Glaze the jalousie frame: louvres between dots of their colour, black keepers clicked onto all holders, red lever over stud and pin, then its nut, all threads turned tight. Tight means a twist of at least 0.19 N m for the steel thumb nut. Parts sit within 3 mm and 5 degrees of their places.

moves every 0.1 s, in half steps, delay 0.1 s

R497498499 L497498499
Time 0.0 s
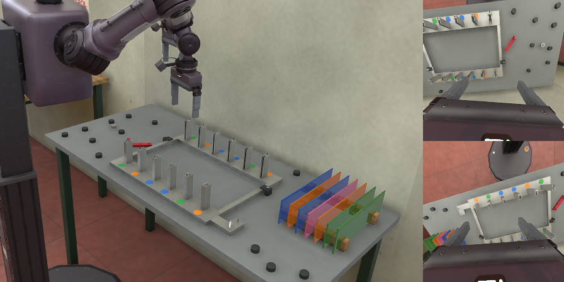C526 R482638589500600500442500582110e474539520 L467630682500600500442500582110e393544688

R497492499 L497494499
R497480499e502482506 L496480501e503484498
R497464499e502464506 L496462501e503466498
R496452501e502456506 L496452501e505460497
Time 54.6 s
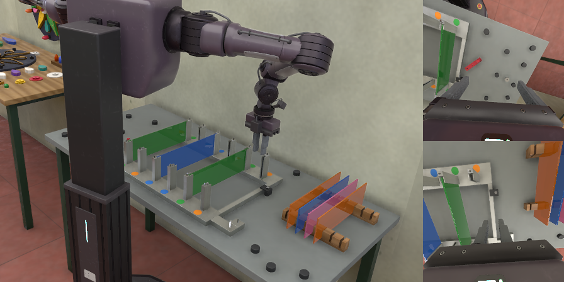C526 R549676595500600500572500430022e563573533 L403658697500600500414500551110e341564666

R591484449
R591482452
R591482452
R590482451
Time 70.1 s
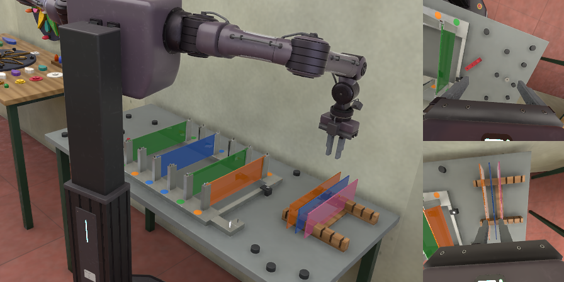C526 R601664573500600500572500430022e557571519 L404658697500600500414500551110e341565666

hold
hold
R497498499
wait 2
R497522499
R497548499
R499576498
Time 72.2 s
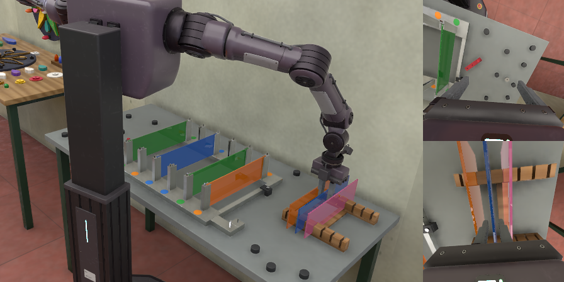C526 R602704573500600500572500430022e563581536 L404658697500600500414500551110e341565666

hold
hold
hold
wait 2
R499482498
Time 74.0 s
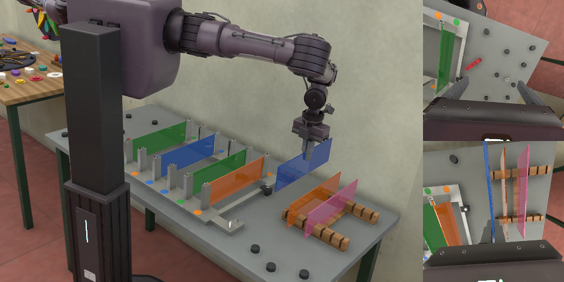C526 R581673585500600500572500430004e558571522 L404658697500600500414500551110e341565666

R400490552
R400490552
R399490550e525512556
R400490549
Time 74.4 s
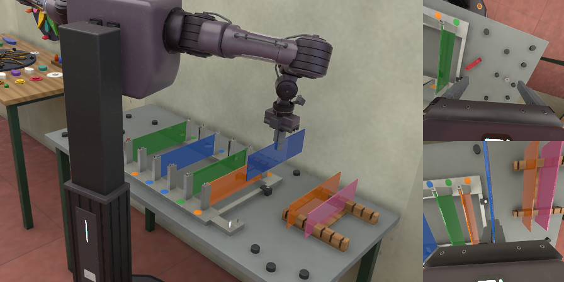C526 R559671596500600500572500430004e561574528 L404658697500600500414500551110e341565666

R404490551
R399496550
R400496552
R400498549e506514614
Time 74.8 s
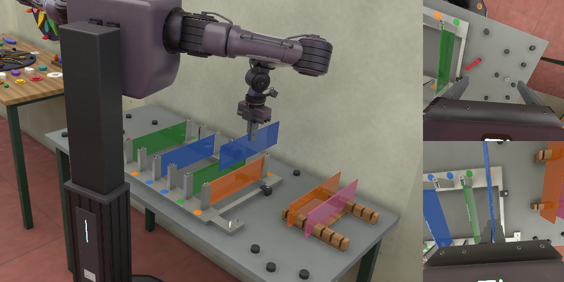C526 R537670608500600500572500430004e566577545 L403658697500600500414500551110e341565666

R399498550e498494628
R402498551e484478640
R405500548e474472635
R418506540e463480615
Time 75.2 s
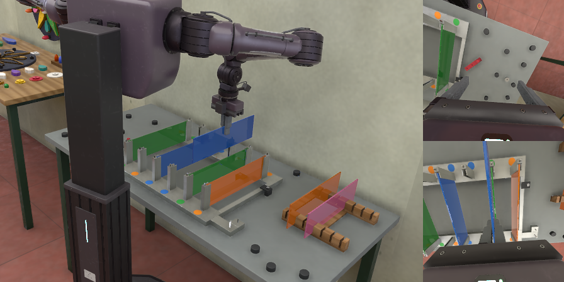C526 R515670620500600500572500430004e565577572 L403658697500600500414500551110e341565666

R434514531e463494589
R459518518e473508554
R480516506e487514523
R493508500
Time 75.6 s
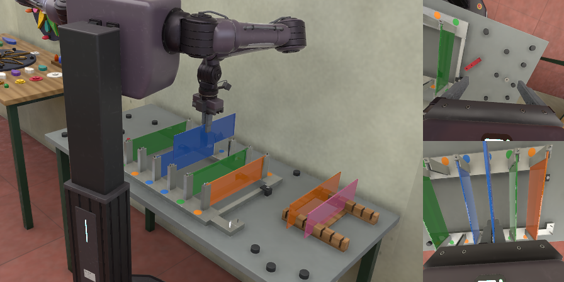C526 R500673627500600500572499430004e558575592 L403659697500600500414500551110e341566666

hold
hold
hold
hold
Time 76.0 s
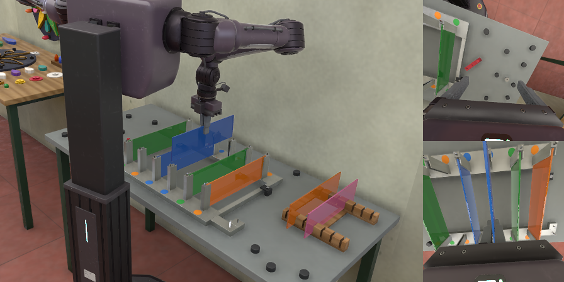C526 R500675628500600500572500430004e558577593 L403658697500600500414500551110e341565666

hold
R503498498
R505498497
hold
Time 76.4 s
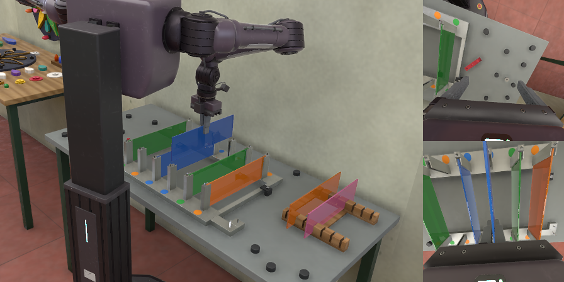C526 R500675628500600500572500430004e558577593 L403658697500600500414500551110e341565666

hold
hold
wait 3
R502512496
R502524496
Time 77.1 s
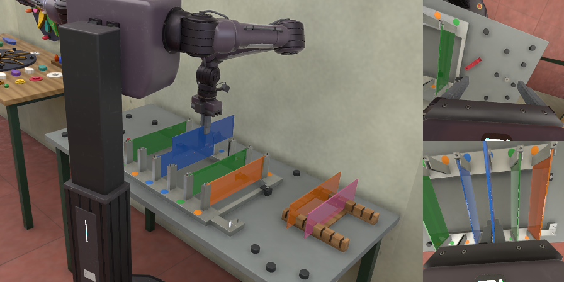C526 R500675628500600500572500430004e558577593 L403658697500600500414500551110e341565666

R499524496
R501516497
R501506497
hold
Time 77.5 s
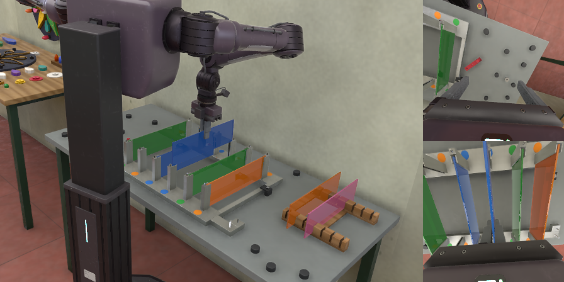C526 R500680628500600500572500430004e557579593 L403658697500600500414500551110e341565666

hold
hold
R501514497
R501534497
